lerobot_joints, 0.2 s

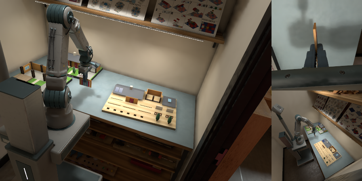R joints -22 14 -16 128 8 38 -93, 429 56 139, 0 1 -100, -100 -6 0, 3. Torso joints 546. Base. Camera -572 -520 854, 82 17 -55, 29 -94 15
{"j1.pos": -22.5, "j2.pos": 14.4, "j3.pos": -16.0, "j4.pos": 128.4, "j5.pos": 7.7, "j6.pos": 37.7, "j7.pos": -92.8, "grip.pos": 3, "t1.pos": 546.2, "forward.pos": 0.0, "left.pos": 0.0, "turn_left.pos": 0.0}

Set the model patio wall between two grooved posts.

{"j1.pos": -27.9, "j2.pos": 15.0, "j3.pos": -13.5, "j4.pos": 126.1, "j5.pos": 7.6, "j6.pos": 39.2, "j7.pos": -84.3, "grip.pos": 0, "t1.pos": 546.2, "forward.pos": -0.1, "left.pos": 0.0, "turn_left.pos": 0.0}
